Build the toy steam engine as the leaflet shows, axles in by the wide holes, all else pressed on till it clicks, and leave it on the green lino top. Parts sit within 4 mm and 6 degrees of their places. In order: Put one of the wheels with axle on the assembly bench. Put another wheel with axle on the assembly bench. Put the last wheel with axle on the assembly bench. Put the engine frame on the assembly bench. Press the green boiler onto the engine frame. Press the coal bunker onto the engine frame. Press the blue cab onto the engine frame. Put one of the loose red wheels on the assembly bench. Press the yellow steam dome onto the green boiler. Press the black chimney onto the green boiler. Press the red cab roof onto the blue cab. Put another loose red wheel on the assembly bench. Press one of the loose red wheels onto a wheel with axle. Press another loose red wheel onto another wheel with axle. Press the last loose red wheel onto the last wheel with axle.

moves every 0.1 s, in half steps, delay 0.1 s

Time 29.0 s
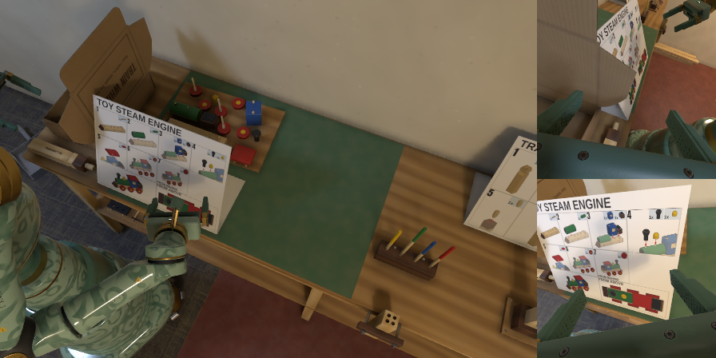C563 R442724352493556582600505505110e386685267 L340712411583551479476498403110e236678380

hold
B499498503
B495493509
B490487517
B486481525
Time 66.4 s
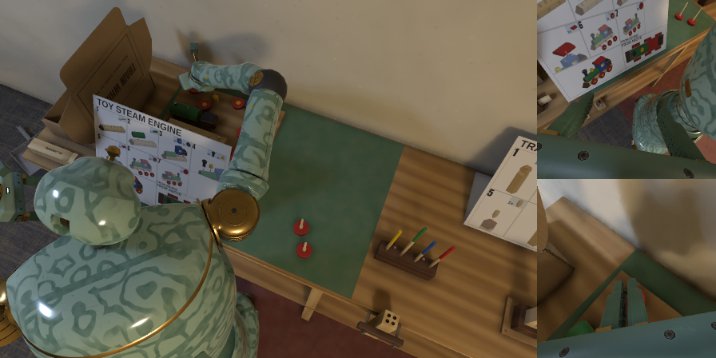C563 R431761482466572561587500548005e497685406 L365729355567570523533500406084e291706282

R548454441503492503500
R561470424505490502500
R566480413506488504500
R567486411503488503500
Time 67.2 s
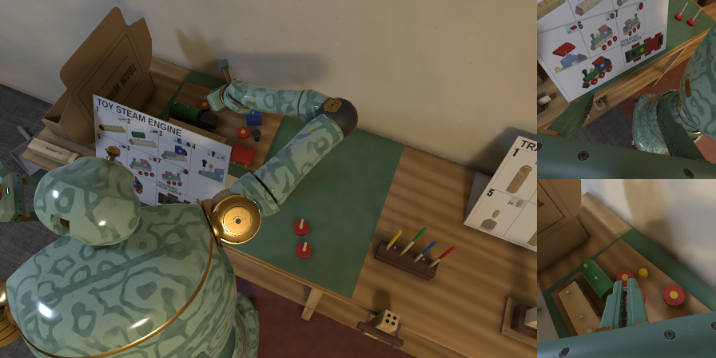C563 R455747451455566560580500560005e538686381 L365729355567570523533500406084e291706282

R563504412497486499500e559648373
R562506410497486499500e534632370
R569508410497488497500e519590369
R571510411494488496500e510560372
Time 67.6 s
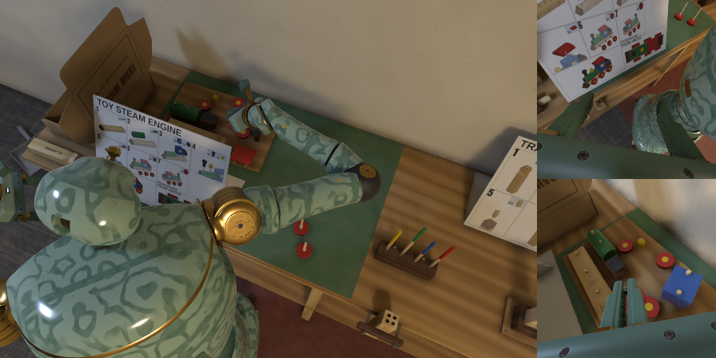C563 R470747432450567554573500568005e551714354 L365729355567570523533500406084e291707282

R571514411494488496500e501538373
R569516412496488495500e495520374
R570518414497488497500
R570520414497488497500e475510381
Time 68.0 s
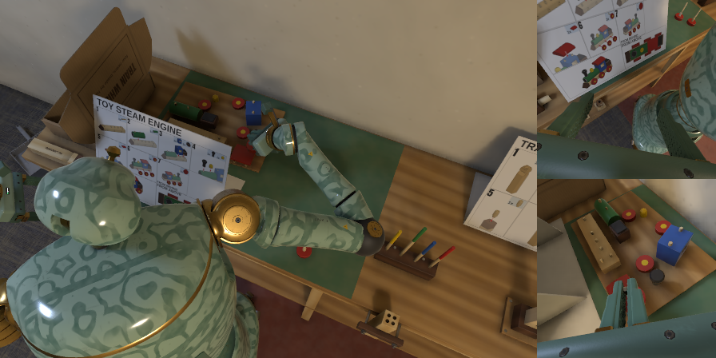C563 R485750413447570548567500574005e552724326 L365729355567570523533500406084e291706282

R568522414497488497500e463518390
R568524414497488497500e455518397
R568528414497488497500e451514409
R566530415497488499500e447516422
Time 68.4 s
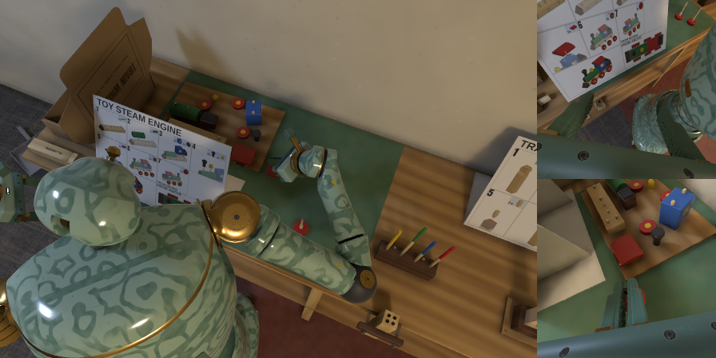C563 R500754394444571542560500580005e544727301 L365729355567570523533500406084e291706282

R563528418497488499500e453506432
R558526427497490499500e463496448
R545522443497492499500e472500466
R530516461499494498500e483496478
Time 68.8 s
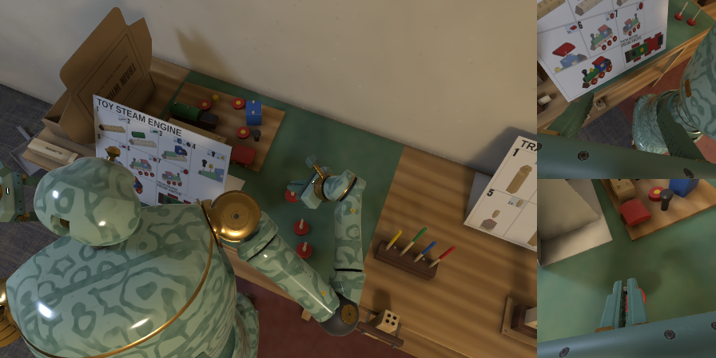C563 R513760377441571537554501584005e533729286 L365729355567570523533500406084e291706282

R516508481e494494489
hold
hold
hold
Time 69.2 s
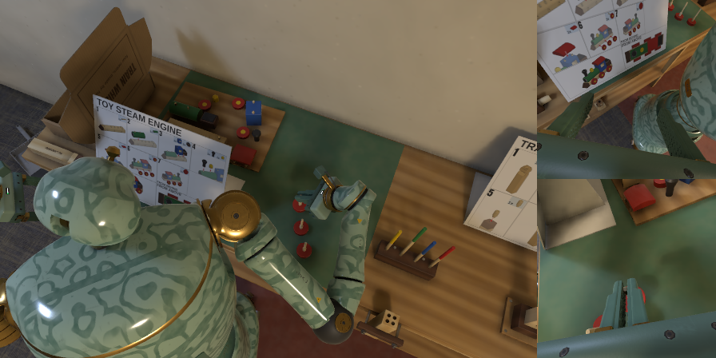C563 R517762372440572535551500586005e531729283 L365729355567571523533500406084e291706282

R496510501
R493520505
R495520504
R498514501
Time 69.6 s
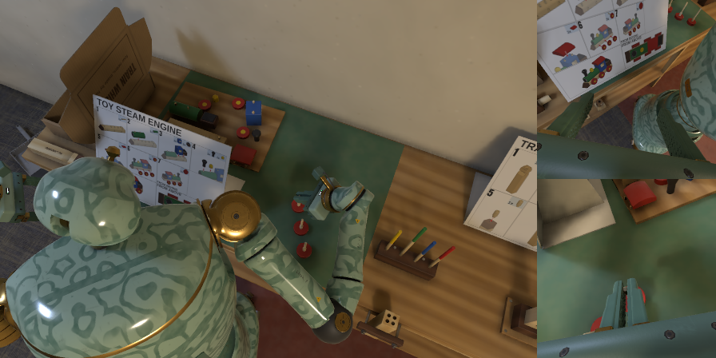C563 R516765373440572535551501586005e531730283 L365729355567571523533500406084e291706282

R499510498
R500510500
R502506499
R502502499500500500525
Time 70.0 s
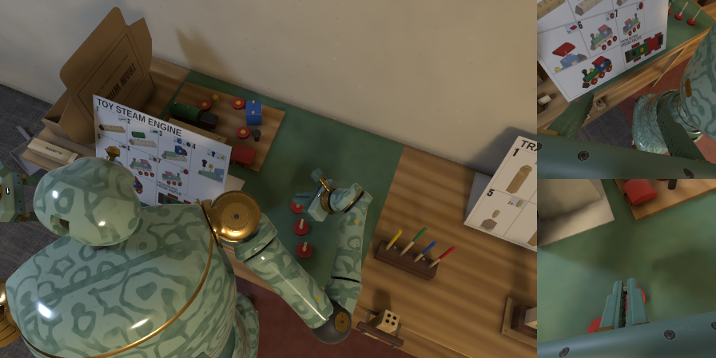C563 R516767373440572535551501586005e530731283 L365729355567570523533500406084e291706282

hold
hold
R500500500
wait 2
R507478497
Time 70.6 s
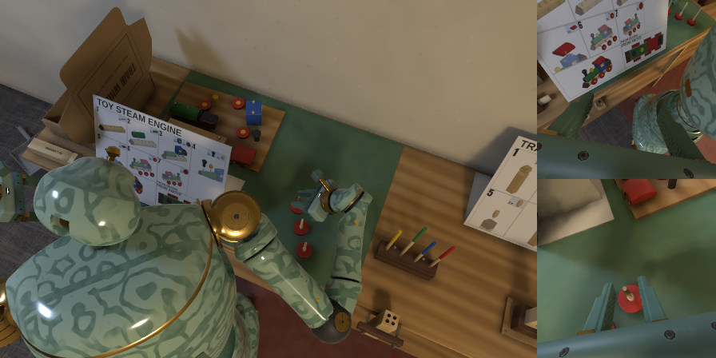C563 R516767373440572535551501586030e530731283 L365729355567571523533500406084e291706282

R507456497
R486446520500498500500
R461440549500496500530
R443440564e541516570
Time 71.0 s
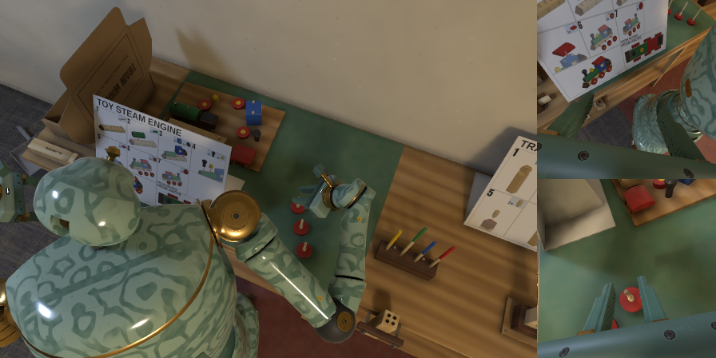C563 R516759374440572535551500586030e533728285 L365729355567570523533500406084e291706282

R434446570501496502500e542520584
R429454572e540520596
R425464573501496504500e535518604
R421480575504496505500
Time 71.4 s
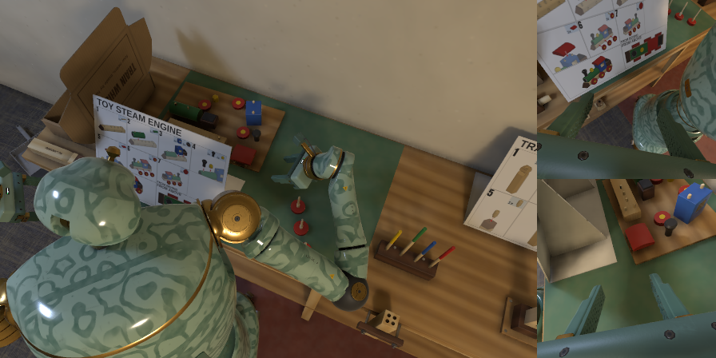C563 R502748389439572533549501587060e542732303 L365729355567571523533500406084e290706282

R418496572504496505500
R415512568503494503500
R413522565502494499500
R414530560499496498500
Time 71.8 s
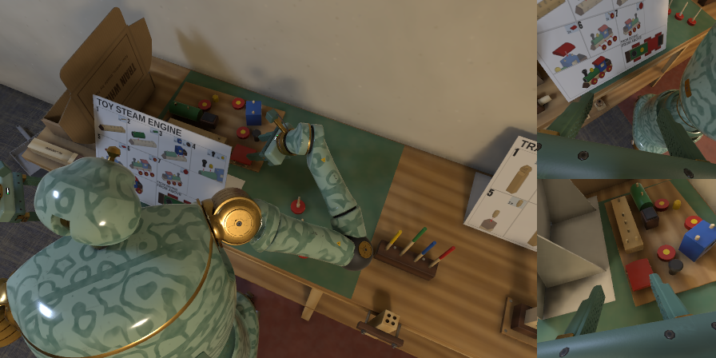C563 R486746403436570532546501589060e547734326 L365729355567571523533500406084e290706282

R414534556499496496500
R413538554498496494500e490476609
R417540553498496494500e480472610
R426538547500496494500e471478599
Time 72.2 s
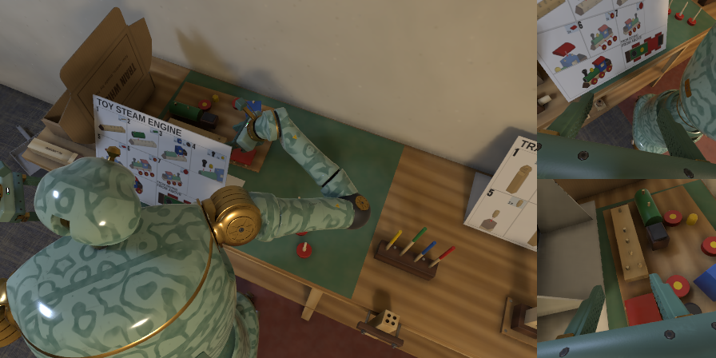C563 R464755418438573527542502591060e547729351 L365729355567571523533500406084e291706282

R433536542499498492500e456506583
R445528536498498494500
R458522524499498496500
R475514514
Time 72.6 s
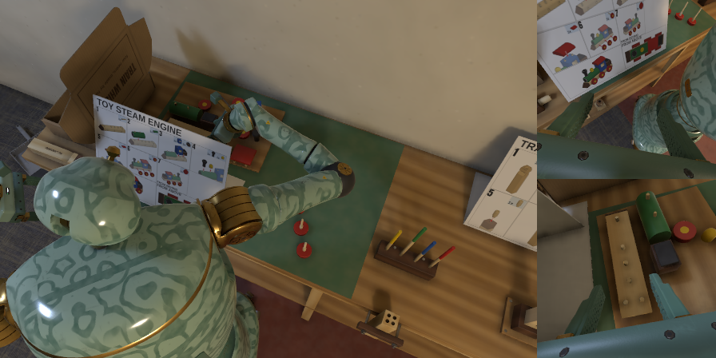C563 R450762427441577525540501592060e538729369 L365729355567571523533500406084e291706282

R489504504
hold
hold
R491516504
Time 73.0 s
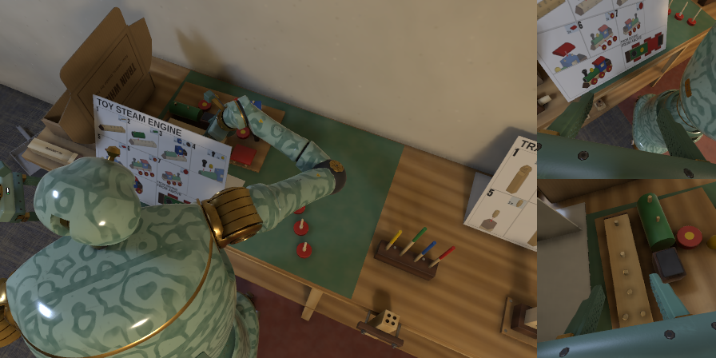C563 R447764429442578524540501592060e535732372 L365729355567571523533500406084e291706282

R479532508
R472542511
R471546513
R476540509500498500500
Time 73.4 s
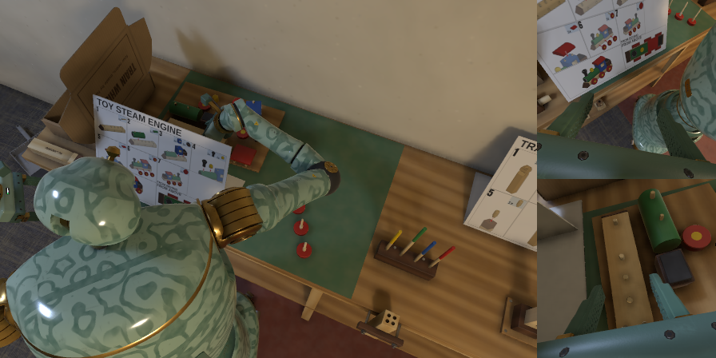C563 R443770431442578524539501592060e531736373 L365729355567571523533500406084e291706282

R483528506
R491514504
hold
hold
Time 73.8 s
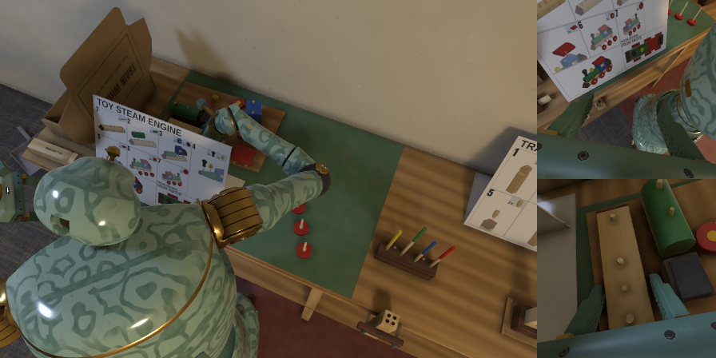C563 R439777432442578523538501592060e526741374 L365729355567571523533500406084e291706282

R501500497500500500460
R502500499500500500460
R500498500500500500490
R500498500500500500490
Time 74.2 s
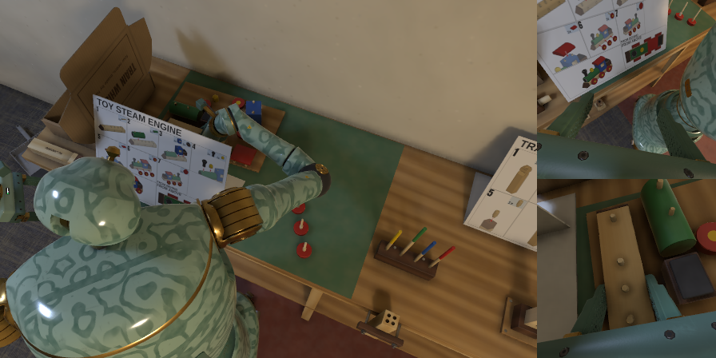C563 R439777432442578523539501592049e526741374 L365729355567571523533500406084e291706282

R500498500500500500490
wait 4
R504478499501502502500
R513458500501506504500
R539448502505514507500
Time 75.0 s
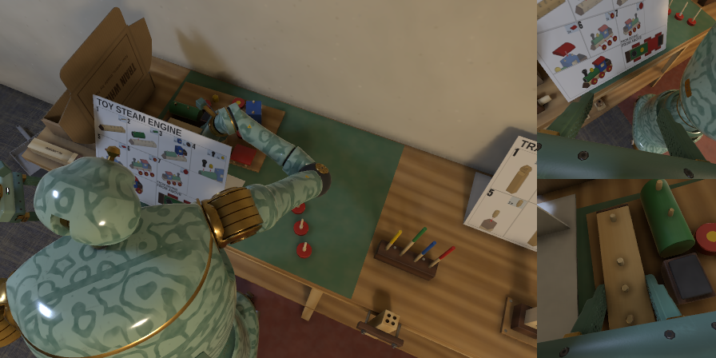C563 R439775432442578524539501592050e527740374 L365729355567571523533500406084e291706282

R567448502507524512500
R588452497507528512500e570462435
R598458489506530511500e567462421
R601466479502528506500e553478409
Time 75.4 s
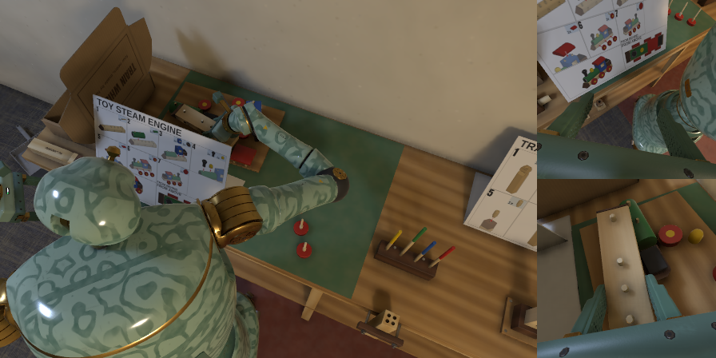C563 R452764433441572537553501585050e539733365 L365729355567570523533500406084e291706282

R601472473501526502500
R604480469500526500500
R606486464499526496500
R607490460496524495500
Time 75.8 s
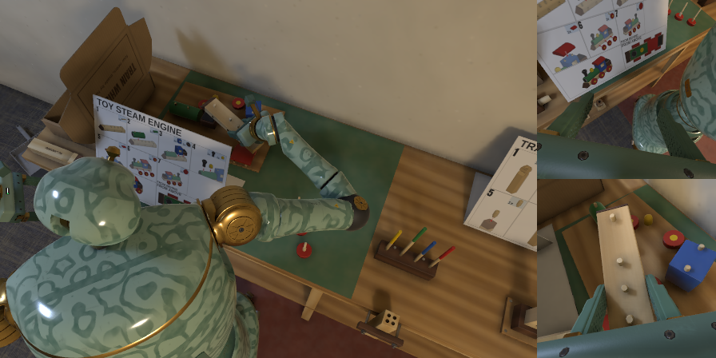C563 R474758427448570549569501572050e547731344 L365729355567570523533500406084e291706282

R605494456494522496500
R604500452494522496500
R603504450493524494500
R601512449493524494500
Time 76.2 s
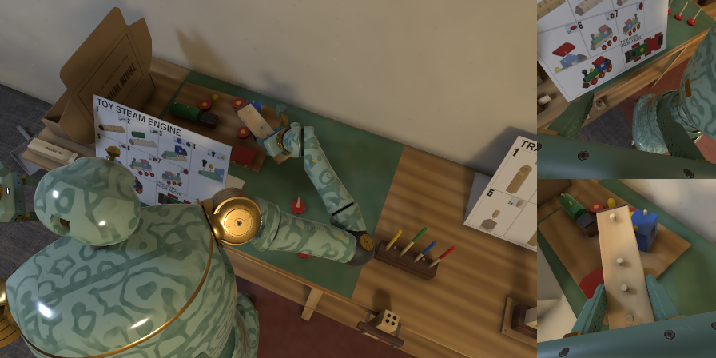C563 R497756418459573555580501559049e548732323 L365729355567570523533500406084e291706282

R599520446492526497500
R593530441495528498500
R588540439495530498500
R579552438495532498500
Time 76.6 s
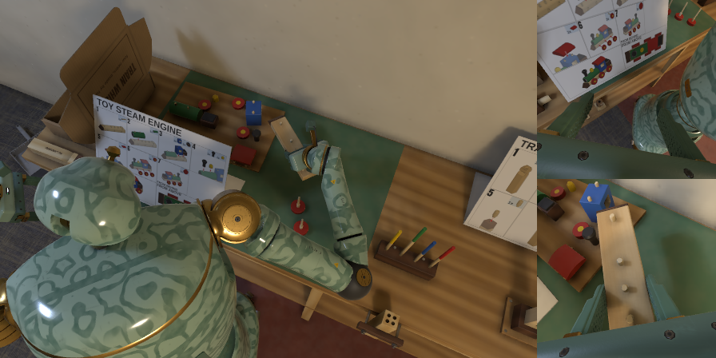C563 R516759408470576558589501545049e543732303 L365729355567570523533500406084e291706282

R569560440497530499500
R550560451498524501500
R528554466498518501500
R513544482
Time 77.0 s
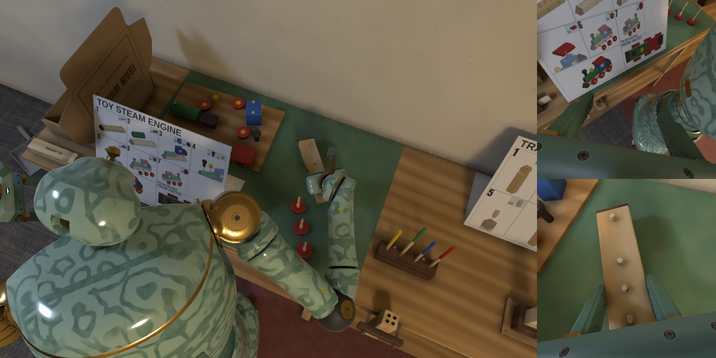C563 R533772394485577561597501523049e532734289 L365729355567571523533500406084e291706282

R504532494500502500516
R502516499
hold
hold
